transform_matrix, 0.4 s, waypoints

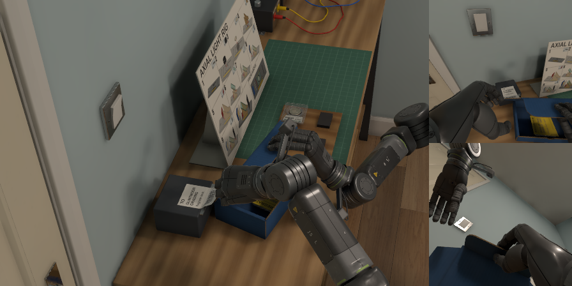R 614 3 185, 100 2 4, -4 1 100, 0, tips 16 38 124, 21 52 125, 5 51 125, -13 50 122, -27 51 110. L 640 155 211, 5 -54 -84, -100 -7 -1, 44, tips 15 -17 124, 21 -76 125, 4 -76 125, -12 -77 122, -27 -79 110. Base. Camera 362 1162 1257, 24 -71 -66, -96 -27 -5
right matrix: -0.021 -0.040 0.999 0.614 1.000 0.009 0.022 0.003 -0.010 0.999 0.040 0.185; gripper: 0.000; thumb: 0.016 0.038 0.124; index: 0.021 0.052 0.125; middle: 0.005 0.051 0.125; ring: -0.013 0.050 0.122; little: -0.027 0.051 0.110
left matrix: 0.060 -0.997 0.045 0.640 -0.835 -0.075 -0.544 0.155 0.546 -0.006 -0.838 0.211; gripper: 0.044; thumb: 0.015 -0.017 0.124; index: 0.021 -0.076 0.125; middle: 0.004 -0.076 0.125; ring: -0.012 -0.077 0.122; little: -0.027 -0.079 0.110
base: 0.000 0.000 0.000

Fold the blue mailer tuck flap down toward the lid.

right matrix: 0.023 -0.104 0.994 0.615 1.000 0.019 -0.021 0.003 -0.017 0.994 0.105 0.181
left matrix: 0.006 -1.000 0.009 0.655 -0.837 -0.009 -0.547 0.151 0.547 -0.004 -0.837 0.208; gripper: 0.045; index: 0.021 -0.076 0.126; little: -0.027 -0.079 0.109
